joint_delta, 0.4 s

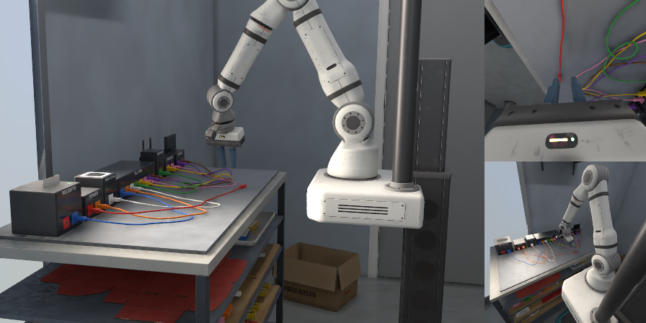R joints -1 21 129 -33 37 125, 449 -70 102, -4 -33 -94, 99 -12 0, 23. Torso joints 546. Base. Camera -19 1758 434, 22 -96 -17, -97 -23 0

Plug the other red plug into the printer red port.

R572534524457469592500 B500500500
